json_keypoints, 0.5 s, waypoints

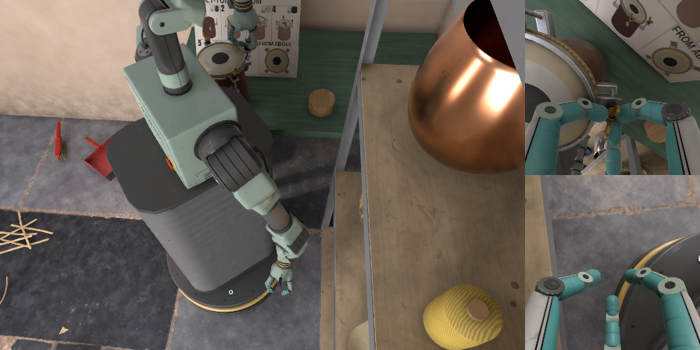R 87 -314 333, -34 -25 -91, -28 95 -15, 36, tips 0 -26 146, 22 13 147, -22 13 147. L 374 309 989, 0 0 -100, 86 51 0, 12, tips 0 13 130, 12 -8 130, -13 -5 131. Base. Camera -121 -647 1839, 25 47 -85, 84 -53 -4
{"right": {"points": [127.9, -284.7, 442.0, 95.3, -340.6, 337.3, 79.7, -287.9, 328.8], "thumb": [0.0, -25.7, 146.4], "index": [22.3, 12.9, 146.7], "middle": [-22.5, 12.9, 146.7]}, "left": {"points": [374.1, 308.8, 1109.0, 387.2, 317.1, 988.9, 360.0, 301.1, 989.0], "thumb": [0.0, 13.4, 130.0], "index": [11.9, -8.0, 130.4], "middle": [-12.7, -5.0, 130.7]}, "base": [0.0, 0.0, 0.000]}

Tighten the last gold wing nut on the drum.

{"right": {"points": [128.0, -284.7, 442.1, 95.5, -340.7, 337.3, 79.8, -287.9, 328.7], "thumb": [0.0, -25.7, 147.0], "index": [23.0, 13.0, 146.6], "middle": [-22.0, 13.0, 146.6]}, "left": {"points": [372.0, 308.6, 1108.5, 379.5, 302.8, 988.5, 364.3, 315.8, 988.6], "thumb": [0.0, 5.3, 126.0], "index": [0.5, 0.0, 122.3], "middle": [0.3, -1.0, 121.7]}, "base": [-0.1, -0.1, 0.000]}
